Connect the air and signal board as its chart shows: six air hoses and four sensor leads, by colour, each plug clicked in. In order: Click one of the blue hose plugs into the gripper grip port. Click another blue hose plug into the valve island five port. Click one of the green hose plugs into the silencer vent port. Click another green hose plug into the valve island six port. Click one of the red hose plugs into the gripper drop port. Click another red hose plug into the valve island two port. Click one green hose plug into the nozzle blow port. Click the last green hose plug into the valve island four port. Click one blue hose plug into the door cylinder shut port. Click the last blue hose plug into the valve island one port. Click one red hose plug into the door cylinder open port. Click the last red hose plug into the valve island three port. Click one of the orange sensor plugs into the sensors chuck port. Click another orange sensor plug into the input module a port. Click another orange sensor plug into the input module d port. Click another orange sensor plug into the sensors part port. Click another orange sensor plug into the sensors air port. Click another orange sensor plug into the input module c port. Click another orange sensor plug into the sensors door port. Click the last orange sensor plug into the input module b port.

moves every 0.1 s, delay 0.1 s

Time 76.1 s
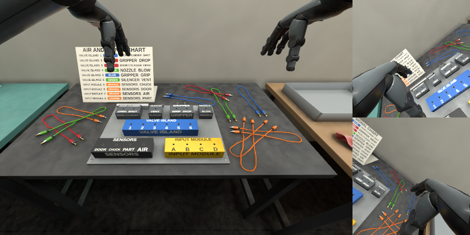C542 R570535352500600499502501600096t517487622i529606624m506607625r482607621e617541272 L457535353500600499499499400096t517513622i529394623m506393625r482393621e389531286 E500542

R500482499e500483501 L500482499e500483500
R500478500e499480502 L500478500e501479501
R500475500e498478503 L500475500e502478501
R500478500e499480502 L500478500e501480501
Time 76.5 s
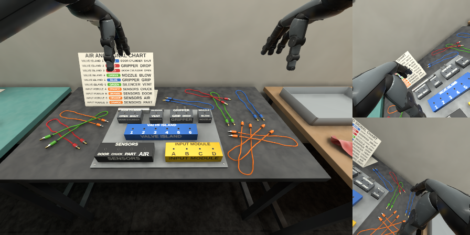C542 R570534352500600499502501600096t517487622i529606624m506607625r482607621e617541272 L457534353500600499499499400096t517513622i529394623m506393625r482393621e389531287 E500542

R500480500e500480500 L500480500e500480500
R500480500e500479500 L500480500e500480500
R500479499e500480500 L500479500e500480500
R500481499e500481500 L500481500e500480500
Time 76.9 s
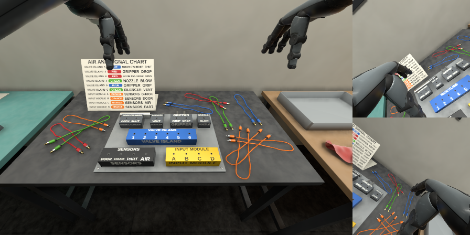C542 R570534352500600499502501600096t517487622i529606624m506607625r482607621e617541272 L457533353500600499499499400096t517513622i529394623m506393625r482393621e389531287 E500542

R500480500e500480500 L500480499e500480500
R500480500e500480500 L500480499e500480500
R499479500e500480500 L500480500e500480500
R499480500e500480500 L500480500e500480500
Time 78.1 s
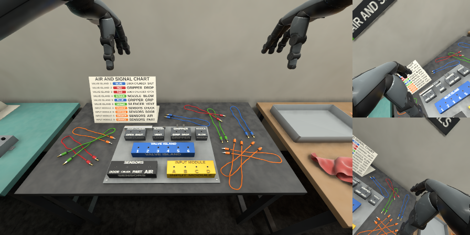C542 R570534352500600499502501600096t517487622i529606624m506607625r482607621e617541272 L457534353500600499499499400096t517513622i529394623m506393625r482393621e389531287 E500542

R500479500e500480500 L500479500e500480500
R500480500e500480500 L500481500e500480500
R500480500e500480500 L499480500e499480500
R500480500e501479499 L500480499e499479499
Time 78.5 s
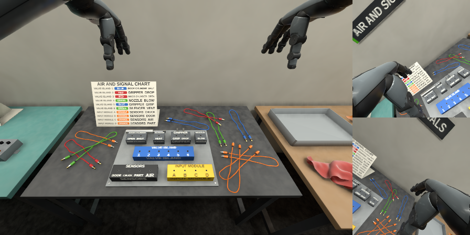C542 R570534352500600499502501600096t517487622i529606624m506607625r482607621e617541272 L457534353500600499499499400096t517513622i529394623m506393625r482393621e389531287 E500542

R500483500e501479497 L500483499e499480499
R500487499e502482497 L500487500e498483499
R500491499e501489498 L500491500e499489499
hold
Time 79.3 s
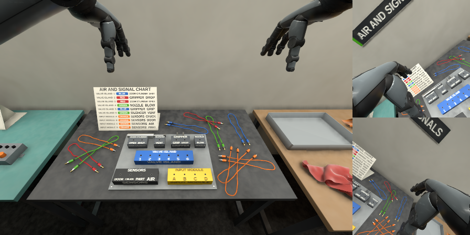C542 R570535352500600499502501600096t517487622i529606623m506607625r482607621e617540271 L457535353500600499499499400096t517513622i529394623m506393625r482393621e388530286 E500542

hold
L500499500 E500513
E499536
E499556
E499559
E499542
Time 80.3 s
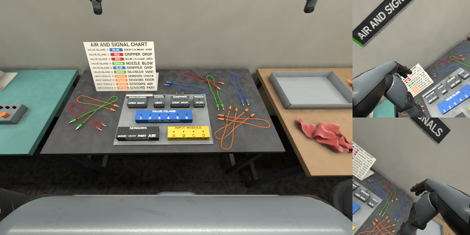C557 R570531356500600499501501600096t517487622i529606623m506607625r482607621e617536275 L456531356500600499500499400096t517513622i529394623m506393625r482393621e388526289 E500557

hold
hold
R493514512500497500500t500502501i500498501m500497500r500497500 L499516512500503500500t500498501i500502501m500503500r500503500
R486530524500495500500t500508502i499492501m500492500r501492500 L497534524500506500500t500492502i499508501m500508500r501508500
R482539529500494500500t500511501i499489501m500488500r501488500 L496543528500507500500t500489501i499511501m500512500r501512500
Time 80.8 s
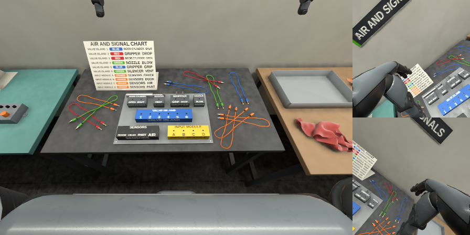C557 R567535360500600499498501600096t517488622i529605624m506606625r482605621e616537278 L456535360500600500496500400096t517512622i529395624m506395625r482395621e388527290 E500557

R481540526500493500500t500510501i499489500m500488500r501488500 L495545525500507500500t500490501i499511500m500512500r501512500
R480542515500493500500t500512500i499489500m500488500r501488500 L496546514500507500500t500488500i499511500m500512500r501512500
R479543503501494500500t500512500i499488500m500488500r501488500 L497548503501506500500t500488500i499512500m500512500r501512500e488515488
R479545496501494500500t500512500i499488500m500488500r501488500 L496550495501506499500t500488500i499512500m500512500r501512500
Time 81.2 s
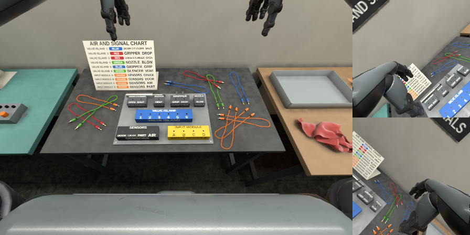C557 R559554368500600499488501599071t517502624i527590625m506590625r484590621e615545281 L455556367499600499486499401071t517498624i527410625m506410625r484410621e386536288 E500557

R478547494501493500500t500511500i499488500m500488500r501488500 L496551493501507499500t500488500i499512500m500512500r501512500
R478548495501493500500t500511500i499488500m500488500r501488500 L496553495500507500500t500489500i499512500m500512500r501512500
R478548497500494500500t500510500i499488500m500488500r501488500 L496553497500507500500t500490500i499512500m500512500r501512500
R478549497500494500500t500509500i500495500m500493500r500495500 L496554495500507500500t500491500i500505500m500507500r500505500
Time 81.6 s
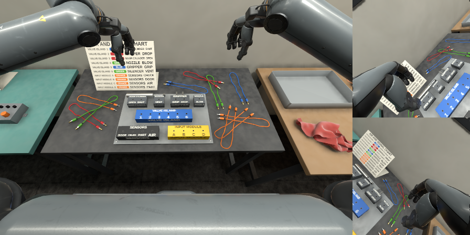C557 R550574367500600500478500598043t517516624i526575625m506576625r485575621e615554281 L453579366500600500476500403042t517484624i526425625m506425625r485425621e381543283 E500557

R478549495500494500500t500509500i499495500m500495500r500495500 L496553493500507500500t500492500i499505500m500505500r500505500e493512488
R478547492500493501500t500502499r500497500e497520499 L496551490500507500500t500498499r500503500
R478546491500493501500t501513497i499489498m500494499e496518499 L496551489500506499500t501487497i499511498m500506499
R479547491500494500500t500502500i500498500m500498500 L496551489500506499500t500498500i500502500m500502500
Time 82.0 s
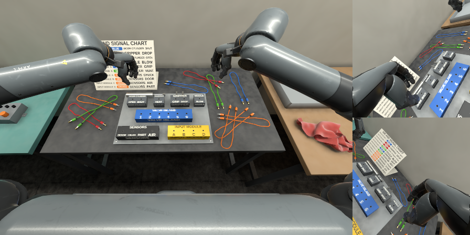C557 R540595364500600499469501595028t517524623i525568625m506569625r486568621e614563281 L451601363499600500465499406028t517476623i525432625m506431625r485431621e378548278 E500557

R478549491500494500500t501511498i500494499m500497499 L497553490500507500500t500489498i500506499m500503499
R478548491501494500500t499496502i500504501m500501501 L497552490501507500500t499504502i500496501m500499501
R479547491501493500500t499497501m500501500 L497551487501507500500t499503501m500499500
R479547489500493501500 L496547481500507500500
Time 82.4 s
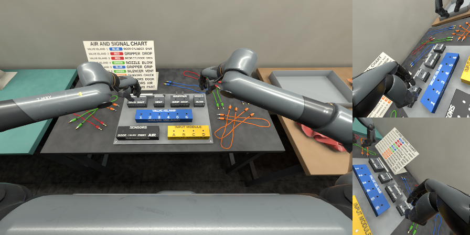C557 R530617360501600500460500592019t517530623i525564624m506566625r486568621e611573280 L449625358500600500456500410018t517470623i525436624m506434624r486432621e376556274 E500557

R479546487500494501500 L497542474500507499500
R480542482500494500500t500499500 L498537467500507499500
R483539476501493500500 L498533464500506500500
R485535468501493500500 L498527471500505500500
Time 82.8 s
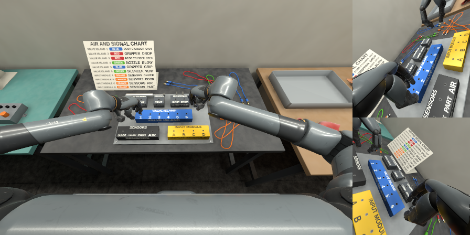C557 R521636353500600500451500587024t517527624i525567625m506567624r486568621e606584279 L448643346500600500447500415024t516473624i525433625m506433624r486432621e375563268 E500557

R486530464500494500500e500513485 L499520481500504500500
R489524471500495500500 L500510491
R493519482500496500500 L500503498
R496510492
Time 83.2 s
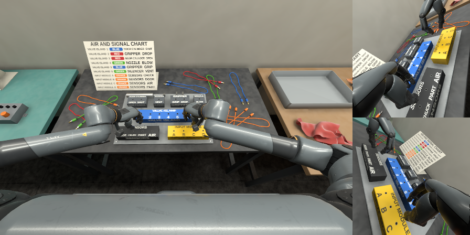C557 R516648341500600500443500582024t517527624i525567625m506567624r486568621e606590273 L447650339500600500443500418024t516473624i525433625m506433624r486432621e374566264 E500557

R499503498
hold
hold
R500509497 L498509498
R500518494 L497518496
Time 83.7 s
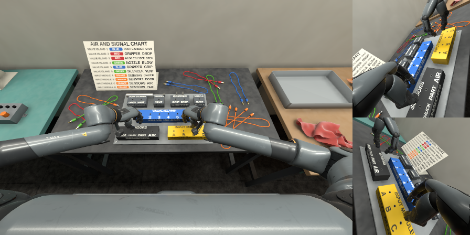C557 R515650339500600500443500582024t517527624i525567625m506567624r486568621e605592272 L448650339500600500443500418024t516473624i525433625m506433624r486432621e374566263 E500557

R499521493 L497520495
R499518494 L497518495
R500516495 L498516497
R500513497 L499514498
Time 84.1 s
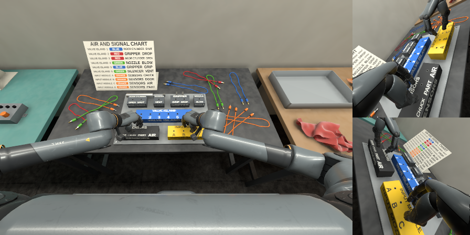C557 R515658336500600500443500582024t517527624i525567625m506567624r486568621e604595269 L446658337500600500443500418024t516473624i525433625m506433624r486432621e375570262 E500557

R500511499 L500510499
R500507500 L500506500
R500503500 L500503500
hold
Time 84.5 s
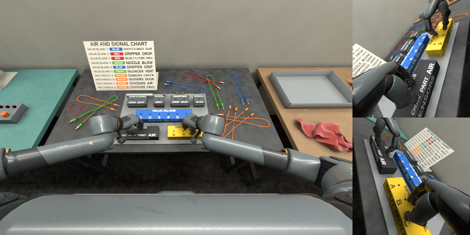C557 R515663336500600500443500582024t517526624i525567625m506567624r486568621e603597268 L446662337500600500443500418024t516474624i525433625m506433624r486432621e375573262 E500557

Lt501500500
hold
R501500501 L499501500
R501488501 L499490500
R503474501 L499476501
R509468498 L494469498501501500500
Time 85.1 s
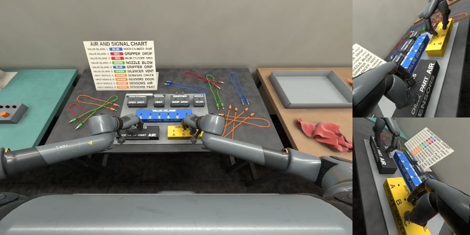C557 R515661336500600500443500582024t517527624i525567625m506567624r486568621e603596268 L446661337500600500443500418024t517473624i525433625m506433624r486432621e375572261 E500557

R518470495 L487469494
R530474491499499500500e527467490 L478470490500501500500
R539476488e532458483 L470471486
R544477487500499500500e531452476 L465472484499502500500
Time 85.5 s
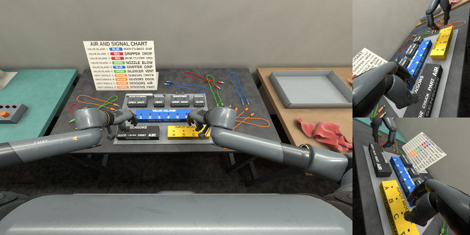C557 R523648334500600500442500582024t517527624i525567625m506567624r486568621e612586266 L440647335500600501442500419024t517474624i525433625m506433624r486432621e371558258 E500557

R545478487500499500500 L464473482
R541481487 L467475484500502500500
R535484489500499500500 L470479486
R531485491 L473482489
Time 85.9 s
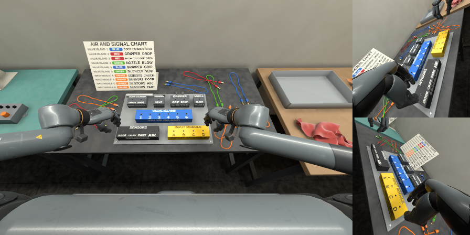C557 R541638328500600500441500581024t517527624i525567625m506567624r486568621e623565255 L425635328500600501440500420024t517474624i525433625m506433624r486432621e371534249 E500557

R528487492499499500500 L476484490499501500500
R525488493 L479486491e510477488
R524489493 L480487490499501501500e508484485
R526488492 L478485489e506489481
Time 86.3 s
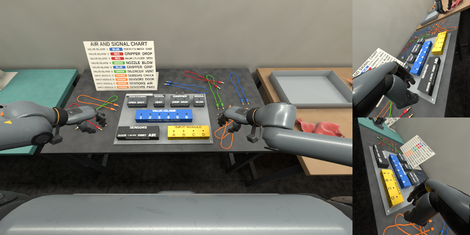C557 R554632324500600500440500580024t517527624i525567625m506567624r486568621e625544248 L414628323500600500439500421024t517474624i525433625m506433624r486432621e376520243 E500557

R533484489500499500500 L471480486499501501500e508489475
R540481487 L466476484499502500500e509492470
R544479485499499500500 L464474482
R546478485 L463472482499502500500
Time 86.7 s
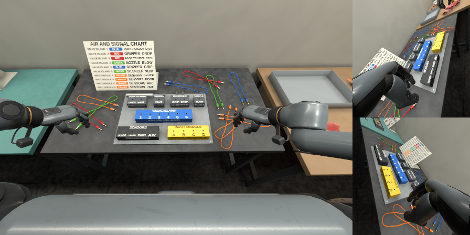C557 R568625320500600500440500580024t517527624i525567625m506567624r486568621e619520243 L402619317499600501438500422024t517474624i525433625m506433624r486432621e380515232 E500557

R546479485500499500500 L461472482499502500500
R546479486500498500500e472468493 L462474483499502500500
R547479486e479479491 L469479486
R547479486e487488487 L477485490498501500500
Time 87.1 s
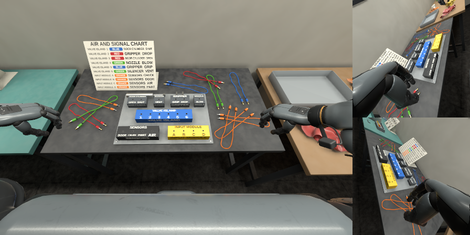C557 R588615313499600501438499579024t517527624i525567625m506567624r486568621e605500239 L386607310500600502436501424024t517474624i525433625m506433624r486432621e384514220 E500557

R547479485499499500500e493494485 L488492494
R545480486e496498488
R537484489499499500500e500501490 L500500500
R527489492e501502493
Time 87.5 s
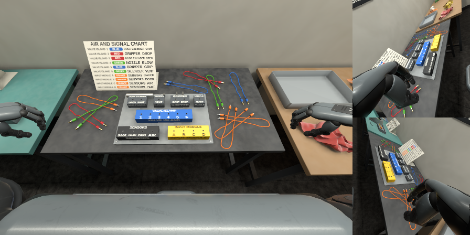C557 R608606307499600501437499578024t517527624i525567625m506567624r486568621e601497233 L380603307500600500435500424024t517474624i525433625m506433624r486432621e385514217 E500557

R514495496
hold
R500500500
hold
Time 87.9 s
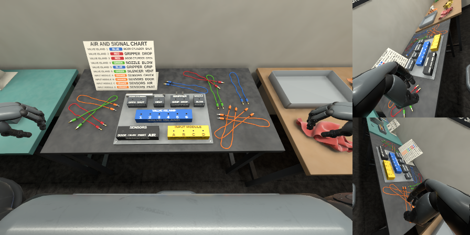C557 R615602305499600500437499577024t517527624i525567625m506567624r486568621e601497231 L380603307500600500435500424024t517474624i525433625m506433624r486432621e385514217 E500557

B500500501
B502500509
B505500523
R499500502 L499500500 B508500540
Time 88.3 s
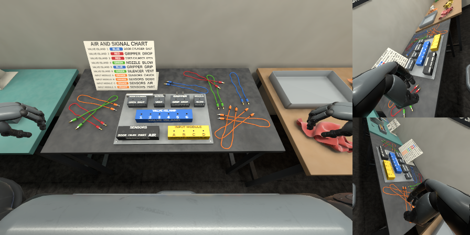C557 R616602305499600500437500577024t517527624i525567625m506567624r486568621e601497231 L380603307500600500435500424024t517474624i525433625m506433624r486432621e385514218 E500557

B511501553
R498500502 L498501501 B513501563
R498500501 B515501568
B515501570
